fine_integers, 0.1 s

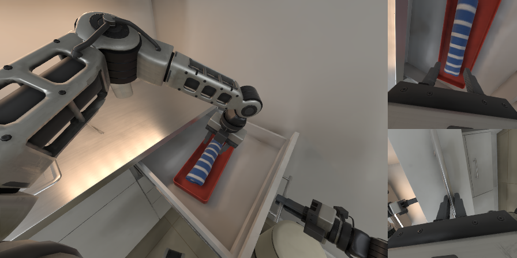R 360 -226 802, 53 77 -34, -17 -29 -94, 12. L 447 24 922, 10 29 -95, -29 -90 -31, 55. Base. Camera 123 20 1277, 73 18 -66, 24 -97 0
35970,-22572,80249,-18609,5556,-4199,1199,44727,2377,92158,-27949,4431,-772,5533,0,0,0

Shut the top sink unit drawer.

35783,-22417,80344,-18546,5702,-4038,0,41564,5351,95193,-27938,4410,-731,5533,-5,-5,-3
